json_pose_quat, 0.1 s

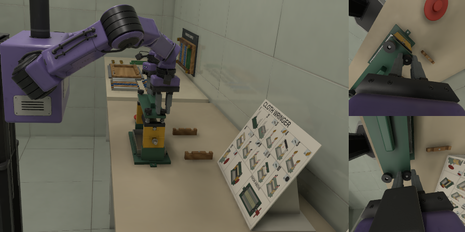R 466 -66 205, 0 0 -100, 100 8 0, 24. L 466 185 205, 0 0 -100, 84 54 0, 24. Base. Camera 236 -1285 605, 21 92 -32, 98 -19 8
{"right": {"position": [0.466, -0.066, 0.205], "rotation": [0.002, -0.677, -0.736, 0.001], "gripper": 0.024}, "left": {"position": [0.466, 0.185, 0.205], "rotation": [0.000, -0.480, -0.877, -0.001], "gripper": 0.024}, "base": [0.000, 0.000, 0.000]}

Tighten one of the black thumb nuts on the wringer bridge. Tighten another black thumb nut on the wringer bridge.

{"right": {"position": [0.467, -0.064, 0.205], "rotation": [0.002, -0.858, -0.513, 0.000], "gripper": 0.016}, "left": {"position": [0.466, 0.185, 0.206], "rotation": [0.000, -0.713, -0.701, -0.001], "gripper": 0.016}}
